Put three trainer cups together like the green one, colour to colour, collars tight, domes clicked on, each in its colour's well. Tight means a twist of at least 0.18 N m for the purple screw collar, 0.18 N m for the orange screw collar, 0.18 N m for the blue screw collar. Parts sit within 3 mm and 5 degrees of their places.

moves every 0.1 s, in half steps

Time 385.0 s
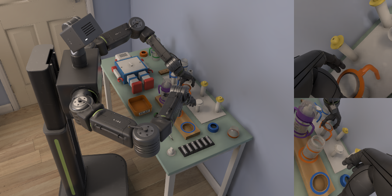C542 R542737496500600500556500583081t513493604i518585605m503585605r489586602l476584588e496689409 L557766573500600500406500465062t513498605i520423606m506423605r491466555l482467550e481689608

Lt500496500i500501500m500501500
Lt500492500i500502500m500502499r500500498l500500498
Lt500490500
Li499505500m500505500r500500498
L497500501t501491500i499506500m500505500r500500498l501500498
Lr500500498
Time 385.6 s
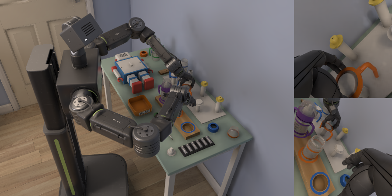C542 R542737495500600500557500583081t513493604i518585605m503585605r489586602l476584588e496689409 L557766573500600500406500465056t512494605i520426605m505426605r491466553l482467547e481689608

Li500505500r500500498l501500498
Lr500500498l500500498
L497500501
Lr500500498l500500498
hold
Lr500499498l500499499
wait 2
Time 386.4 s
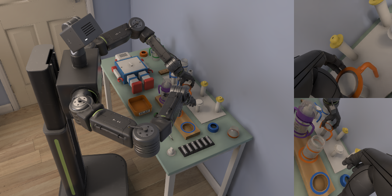C542 R542737495500600500557500583081t513493604i518585605m503585605r489586602l476584588e496689409 L557766574500600500406500465055t513494605i520426605m505426605r492465549l482466544e481689608

L498462499e496476500
L500422496500498500500r500499499l500499499e491456501
L501386486e490444498
L504370474500496500500e494438489
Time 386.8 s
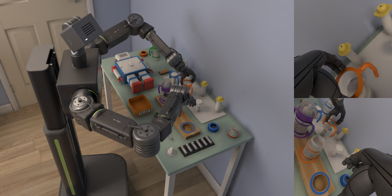C542 R542737496500600500556500583081t513493604i518585605m503585605r489586602l476584588e496689409 L557754573500600500407500464056t513494605i520426605m505426605r492464548l482465543e479684609

L510376448500496500500e507442471
L518390423500496500500e524448449
L520418396500496500500e541460428
L512442378500496500500e548470416
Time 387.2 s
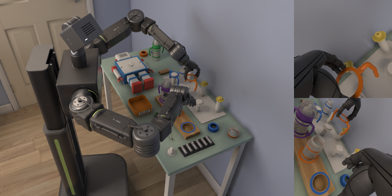C542 R542736496500600500557500582081t513493604i518585605m503585605r489586602l476584588e496689409 L560738560500600500408500462056t513494605i520426605m505426605r492464548l482465543e482675602

L483460373500496500500e539472423
L452468378500496500500e523460430
L418478397498496499500e506448446
L399496417498496499500e497442454
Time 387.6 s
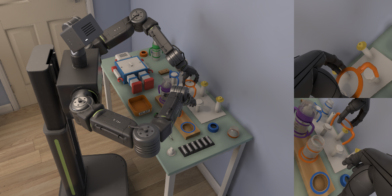C542 R543737495500600500556500583081t513493604i518585605m503585605r489586602l476584588e496689409 L552733541500600500409500460056t513494605i520426605m505426605r492464548l482465543e487668591

L403532440500496500500e499458459
L420568458499496502500e513490462
L448594475499496502500e523522468
L471598486
